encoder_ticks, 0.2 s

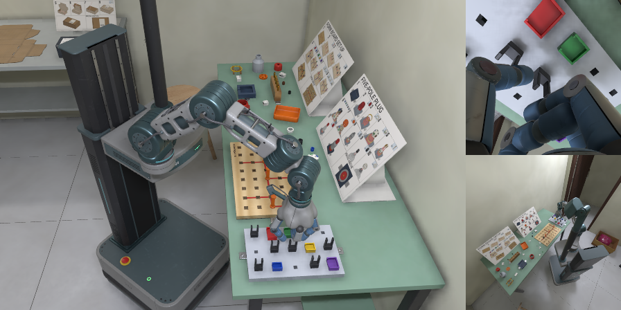R joints 38 -49 44 80 0 56 -30, 647 -18 80, 0 0 -100, 76 65 0, 38, tips 0 -28 157, -15 0 129, 0 29 158, 23 0 97. Torso joints 578. Base. Camera 934 -705 1042, -45 60 -66, 80 60 1
2483,1494,2548,2963,2046,2684,1709,38,0,-28,157,-15,0,129,0,29,158,23,0,97,578,0,0,2048

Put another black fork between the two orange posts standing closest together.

2481,1500,2567,2957,2051,2665,1701,38,0,-28,157,-17,0,127,0,28,158,23,0,99,578,0,0,2048
